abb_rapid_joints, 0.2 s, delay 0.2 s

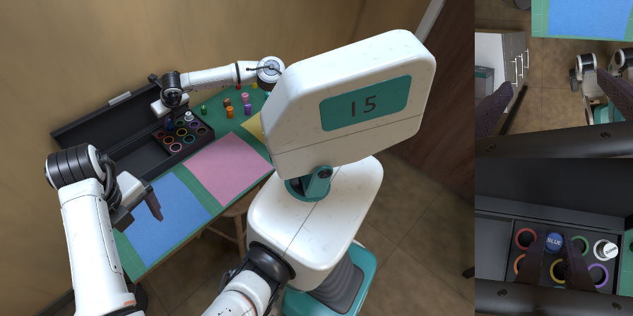R joints 111 9 -114 58 -83 70 59, 678 -96 869, 41 -8 -91, -19 -98 0, 25. L joints 6 136 26 105 -36 101 -151, 305 318 1067, 0 0 -100, 0 -100 0, 128. Torso joints 199. Base. Camera -20 366 1646, 38 -48 -79, -80 -60 -2
T_ROB_R: MoveAbsJ [110.6,8.5,-114.3,58.2,-83.1,70.4,59.4], vmax, fine, tool0;
T_ROB_R: g_MoveTo 24.6;
T_ROB_L: MoveAbsJ [5.7,135.9,25.7,105.1,-36.3,101.0,-150.5], vmax, fine, tool0;
T_ROB_L: g_MoveTo 128.0;
Set_torso [199.2];
Set_base [0.0,0.0,0.0];

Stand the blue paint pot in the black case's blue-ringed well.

T_ROB_R: MoveAbsJ [110.2,8.6,-114.5,58.4,-83.3,70.0,59.6], vmax, fine, tool0;
T_ROB_R: g_MoveTo 18.4;
Set_base [-0.2,0.0,0.0];
